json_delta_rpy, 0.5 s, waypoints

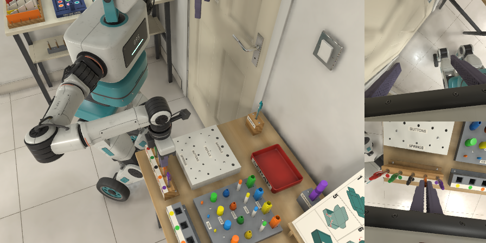R 388 -363 114, 1 0 -100, 66 -75 1, 6. L 315 307 284, 0 0 -100, 0 -100 0, 128. Base. Camera 618 -839 988, -20 59 -78, 95 33 0

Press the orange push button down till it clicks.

{"right": {"position": {"x": -0.4, "y": -1.0, "z": 10.1}, "rotation": {"roll": 0.2, "pitch": 0.2, "yaw": 0.2}, "grip": 0.00}, "left": {"position": {"x": 0.7, "y": -0.8, "z": 1.0}, "rotation": {"roll": 0.1, "pitch": 0.0, "yaw": 0.0}}}
